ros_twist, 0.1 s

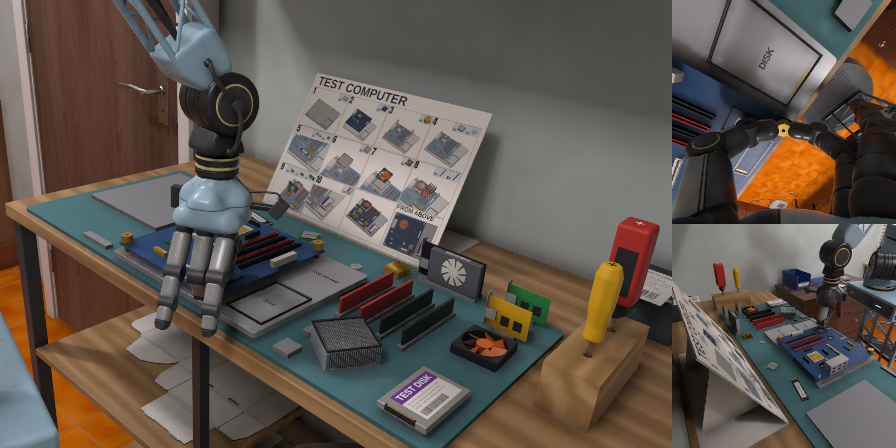R 459 163 41, -5 -5 -100, -73 -68 7, 10, tips 0 -18 157, 30 94 176, 0 15 159, -30 105 172. Base. Camera 79 -598 514, 57 73 -39, 80 -59 8

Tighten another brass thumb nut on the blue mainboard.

twist: {linear: {x: 0.001, y: 0.001, z: 0.009}, angular: {x: 0.00, y: 0.00, z: 0.37}}
gripper: {position: 0.000}
thumb: {thumb_x: 0.000, thumb_y: -0.042, thumb_z: 0.028}
index: {index_x: 0.000, index_y: 0.000, index_z: 0.000}
middle: {middle_x: 0.000, middle_y: 0.055, middle_z: 0.052}
ring: {ring_x: 0.000, ring_y: 0.000, ring_z: 0.000}
cmd_vel: {linear: {x: 0.000, y: 0.000}, angular: {z: 0.00}}
